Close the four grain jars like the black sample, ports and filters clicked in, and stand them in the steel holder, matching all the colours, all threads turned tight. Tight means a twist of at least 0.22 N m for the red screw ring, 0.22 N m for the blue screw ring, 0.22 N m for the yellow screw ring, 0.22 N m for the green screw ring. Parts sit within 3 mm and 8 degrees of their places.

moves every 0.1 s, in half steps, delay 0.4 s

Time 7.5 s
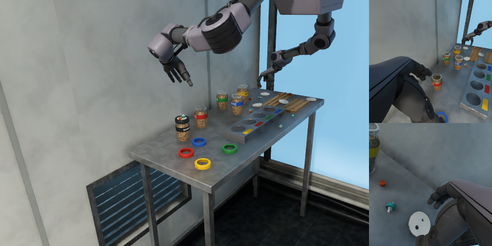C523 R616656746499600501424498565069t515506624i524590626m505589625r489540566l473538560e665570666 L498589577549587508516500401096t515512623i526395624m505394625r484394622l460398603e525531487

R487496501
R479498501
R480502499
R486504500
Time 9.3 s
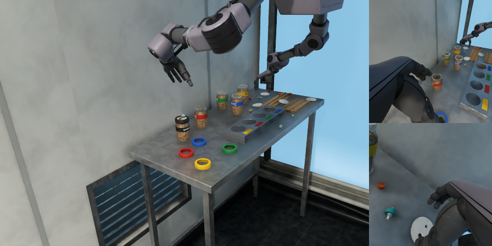C523 R612659747499600501424499565070t515504624i524589626m505589625r489540566l473538560e659571667 L498589577549587508516500401096t515512623i526395624m505394625r484394622l460398603e525531487

R501514499
R499512501
R500512500
R500512500
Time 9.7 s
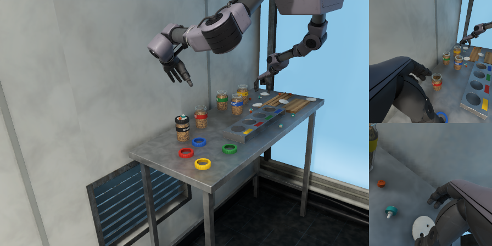C523 R612661747499600501424498565070t515504624i524589626m505589625r489540566l473538560e657571668 L498589577549587508516500401096t515512623i526395624m505394625r484394622l460398603e525531487

R501512499
R499510501
R499508501
R501500499
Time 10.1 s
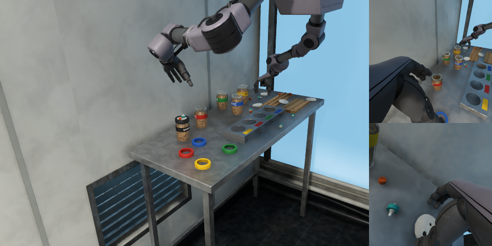C523 R612664747499600501424498565070t515504624i524589626m505589625r489540566l473538560e655570669 L498589577549587508516500401096t515512623i526395624m505394625r484394622l460398603e525531487

hold
R501500499
hold
hold
